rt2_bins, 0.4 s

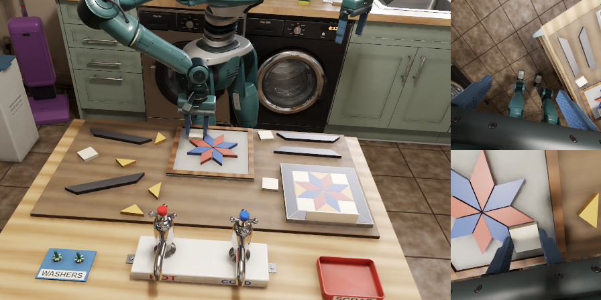R 231 -335 850, -1 0 -100, -72 -70 0, 44. L 416 148 1110, 0 0 -100, 0 -100 0, 110. Base. Camera 981 -984 1546, -54 57 -61, 69 72 5

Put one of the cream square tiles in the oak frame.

0 129 128 124 128 128 128 161 128 128 128 128 128 128 0 128 128 128
